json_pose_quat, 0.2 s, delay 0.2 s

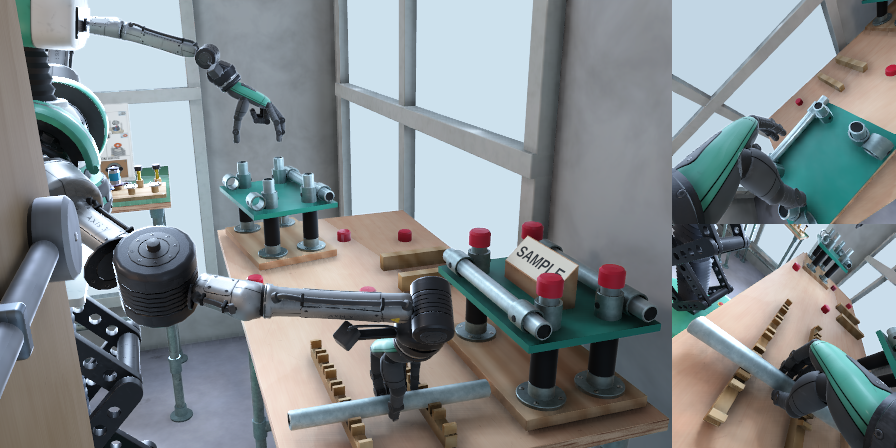R 485 -461 34, 0 0 -100, 3 100 0, 18, tips 16 30 124, 21 63 125, 4 64 125, -13 65 122, -28 62 110. L 464 349 282, 0 1 -100, -99 16 0, 87, tips 15 4 124, 24 -98 125, 6 -98 125, -10 -41 66, -21 -39 59. Base. Camera 195 -1189 566, 27 91 -32, 95 -30 -3
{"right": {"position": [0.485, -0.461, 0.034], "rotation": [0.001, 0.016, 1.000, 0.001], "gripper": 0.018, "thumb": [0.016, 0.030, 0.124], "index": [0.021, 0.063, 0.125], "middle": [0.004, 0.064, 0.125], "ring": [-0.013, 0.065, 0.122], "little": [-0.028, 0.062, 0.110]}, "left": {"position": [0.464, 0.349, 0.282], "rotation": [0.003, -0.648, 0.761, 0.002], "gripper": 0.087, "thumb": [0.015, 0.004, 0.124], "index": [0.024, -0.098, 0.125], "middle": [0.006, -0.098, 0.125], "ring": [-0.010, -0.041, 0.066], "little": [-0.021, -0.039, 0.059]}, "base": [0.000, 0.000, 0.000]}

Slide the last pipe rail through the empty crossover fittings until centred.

{"right": {"position": [0.485, -0.460, 0.085], "rotation": [0.004, 0.021, 1.000, -0.001], "gripper": 0.004, "thumb": [0.018, 0.056, 0.114], "index": [0.020, 0.050, 0.120], "middle": [0.004, 0.056, 0.122], "ring": [-0.012, 0.061, 0.121], "little": [-0.027, 0.060, 0.109]}, "left": {"position": [0.463, 0.349, 0.282], "gripper": 0.088, "thumb": [0.015, 0.005, 0.125], "middle": [0.006, -0.099, 0.125], "little": [-0.022, -0.039, 0.060]}}
